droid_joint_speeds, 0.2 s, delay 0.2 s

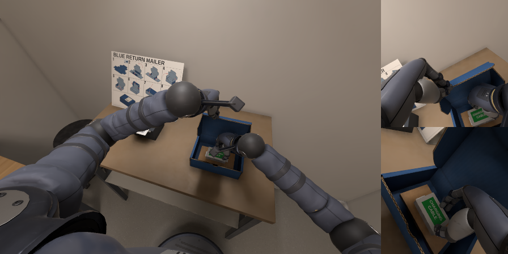R joints 39 23 -59 109 26 -77 35, 493 -2 57, 0 1 -100, 86 50 0, 37, tips 15 21 124, 24 73 125, 6 74 125, -10 40 66, -22 39 60. L joints 56 28 -51 130 28 -101 70, 495 55 256, 21 -21 -96, -98 0 -21, 0, tips 14 -45 124, 23 -48 125, 6 -52 124, -10 -41 62, -21 -40 56. Torso joints 725. Base. Head 17 49. Camera 123 23 614, 63 20 -75, 30 -96 0

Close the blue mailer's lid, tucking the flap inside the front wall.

[0.00, 0.00, 0.00, 0.00, 0.00, 0.00, 0.00, 0.62, 0.000, 0.000, 0.000, 0.000, 0.000, 0.000, 0.000, 0.000, 0.000, 0.000, 0.000, 0.000, 0.000, 0.000, 0.000, 0.02, -0.01, 0.01, -0.03, 0.04, -0.02, -0.02, 1.00, 0.000, 0.000, 0.000, 0.002, -0.006, 0.000, 0.000, 0.000, 0.000, 0.000, 0.000, 0.000, 0.000, 0.000, 0.000, 0.000, 0.000, 0.000, 0.00, 0.00, 0.00]
